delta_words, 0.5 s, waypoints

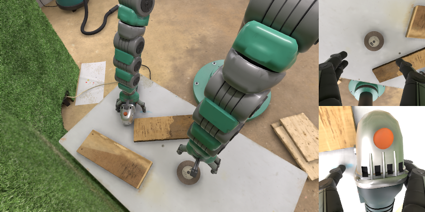R -198 834 472, -13 99 -9, -99 -12 5, 115, tips 0 -71 144, 12 62 146, -12 61 146. L 95 672 166, 0 100 0, -89 0 45, 113, tips 0 66 146, 12 -64 147, -12 -65 147. Camera 856, -5 86 50, 100 6 0

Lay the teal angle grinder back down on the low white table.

R right 9 up 67 away 6 tipaway 0 close 9t500508501i500499500m500500500 L right 0 open 1t500500500i500499500m500500500
